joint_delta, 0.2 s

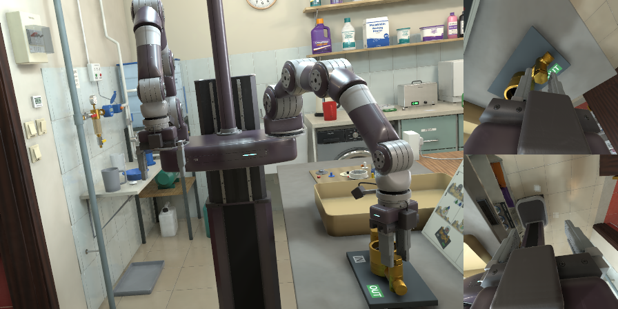R joints -7 0 19 131 0 31 7, 311 -160 1133, 0 0 -100, 0 -100 0, 94. L joints 21 62 19 54 1 46 9, 546 377 953, 0 -1 -100, 51 -86 1, 36. Torso joints 849. Base. Camera 1439 121 1394, -98 -8 -20, -6 99 -11

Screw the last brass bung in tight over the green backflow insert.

L500497502503501496684500
